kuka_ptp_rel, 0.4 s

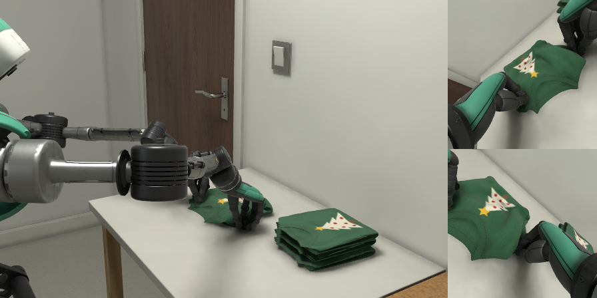R joints 104 39 -107 87 62 -47 59, 651 -130 16, 1 6 -100, 99 10 2, 0, tips 15 39 125, 22 52 126, 3 50 125, -13 47 122, -28 49 109. L joints 76 31 -70 92 40 -67 54, 625 52 22, 4 -8 -100, -99 13 -5, 0, tips 16 -45 125, 23 -51 126, 7 -47 124, -12 -47 122, -27 -49 109. Torso joints 184. Base. Camera -24 -1119 593, 51 81 -30, 85 -53 1

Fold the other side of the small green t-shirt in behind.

R: GRIP(0.1)
L: PTP_REL {A1 1.12, A2 -0.51, A3 0.78, A4 -0.45, A5 1.10, A6 -1.14, A7 -0.85}
